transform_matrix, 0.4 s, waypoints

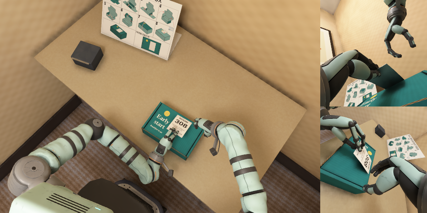R 558 -117 160, -1 0 -100, 25 97 0, 35, tips 13 15 104, 18 63 105, 4 63 105. L 496 -28 139, 92 -3 -38, -38 -19 -90, 0, tips 14 -35 105, 20 -42 106, 4 -45 105. Base. Camera 235 -139 1144, 30 21 -93, 56 -83 -1
right matrix: -0.968 0.251 -0.007 0.558 0.251 0.968 -0.003 -0.117 0.006 -0.005 -1.000 0.160; gripper: 0.035; thumb: 0.013 0.015 0.104; index: 0.018 0.063 0.105; middle: 0.004 0.063 0.105
left matrix: 0.043 -0.383 0.923 0.496 -0.981 -0.190 -0.034 -0.028 0.188 -0.904 -0.384 0.139; gripper: 0.000; thumb: 0.014 -0.035 0.105; index: 0.020 -0.042 0.106; middle: 0.004 -0.045 0.105
base: 0.000 0.000 0.000

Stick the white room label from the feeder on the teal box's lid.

right matrix: -0.966 0.258 -0.001 0.562 0.258 0.966 -0.005 -0.086 -0.001 -0.005 -1.000 0.151; thumb: 0.013 0.016 0.105; index: 0.018 0.063 0.106; middle: 0.004 0.063 0.106
left matrix: 0.042 -0.421 0.906 0.486 -0.981 -0.190 -0.043 -0.028 0.190 -0.887 -0.421 0.116; thumb: 0.021 -0.052 0.098; index: 0.016 -0.031 0.101; middle: 0.004 -0.039 0.102
